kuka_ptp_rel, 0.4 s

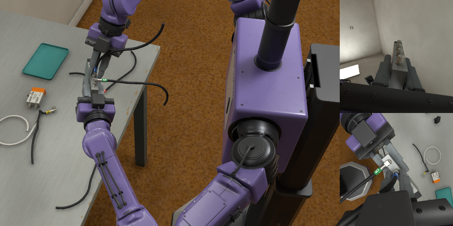R joints 150 23 49 105 -25 -53 -13, 491 -5 1150, 28 38 -88, 96 -19 22, 16. L joints 73 57 97 117 5 -15 -114, 507 3 1109, 31 -95 0, 92 30 26, 24. Torso joints 765. Camera 231 833 2049, 4 -63 -78, -99 -11 4

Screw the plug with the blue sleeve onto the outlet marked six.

R: PTP_REL {A1 -12.38, A2 -1.12, A3 10.62, A4 -12.82, A5 5.52, A6 -21.99, A7 -32.13}
L: PTP_REL {A1 0.34, A2 -0.26, A3 -0.25, A4 -0.17, A5 -0.09, A6 0.17, A7 0.16}
L: GRIP(0.4)
